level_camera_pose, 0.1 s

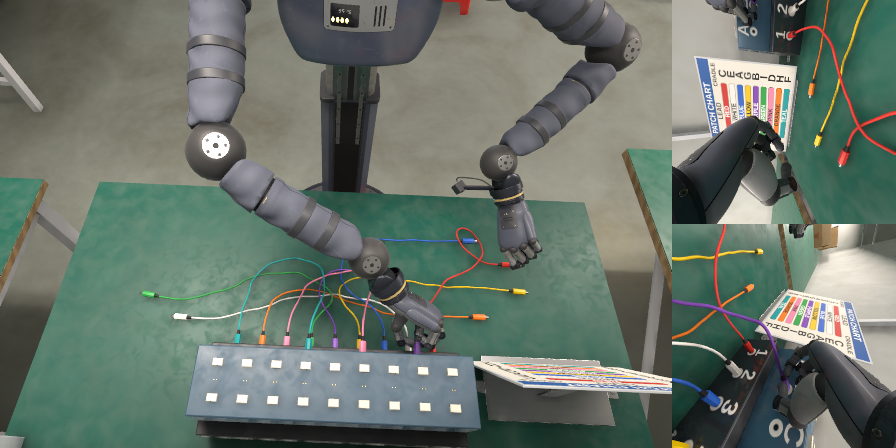R 170 835 189, -2 75 -67, 100 0 -3, 1, tips 19 35 106, 19 58 107, 7 45 62, -10 44 56, -22 42 51. L 433 853 400, 66 72 -21, 30 0 95, 10, tips 18 -29 106, 18 -64 107, 6 -43 74, -10 -40 66, -22 -39 60. Base. Camera 1760, 2 87 49, 100 -2 0
R543709297498575433600500497001t500500500i500500500m500500500r500500500l500500500 L608713350566572479530500595010t500500500i500500500m500500500r500500500l500500500 B500500500

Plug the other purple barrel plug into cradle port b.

R542709294498574433600500496000t501521487i503481486m500500499 L608713350566572479530500595009t501500500
